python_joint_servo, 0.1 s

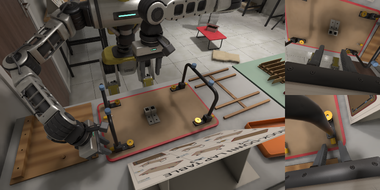R joints 73 42 -82 72 102 -72 -68, 527 -190 51, -2 42 -91, 100 6 0, 30. L joints 108 19 -92 101 -72 90 -95, 386 19 240, 0 0 -100, 6 -100 0, 45. Torso joints 376. Base. Camera 813 -124 591, -67 17 -72, 27 96 -2
right.servo_j([1.270, 0.725, -1.438, 1.258, 1.783, -1.253, -1.193])
right.gripper.move(0.030)
left.servo_j([1.891, 0.332, -1.612, 1.755, -1.260, 1.578, -1.659])
left.gripper.move(0.045)
torso.move(0.376)
base.move(0.000, 0.000, 0.000)

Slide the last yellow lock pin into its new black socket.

right.servo_j([1.262, 0.813, -1.432, 1.394, 1.774, -1.246, -1.142])
